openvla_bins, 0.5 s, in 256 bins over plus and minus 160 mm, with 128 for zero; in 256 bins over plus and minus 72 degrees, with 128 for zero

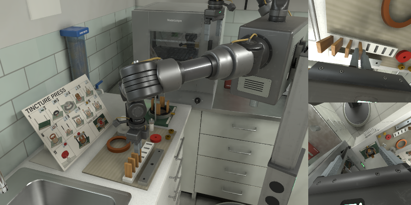R 271 -311 1176, 0 89 46, -60 37 -71, 110. L -67 202 1051, 0 89 46, 34 -44 83, 8. Base. Camera 1650, 0 -89 -46

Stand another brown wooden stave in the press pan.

128 128 128 128 128 128 255 135 83 118 127 130 130 0 128 128 128
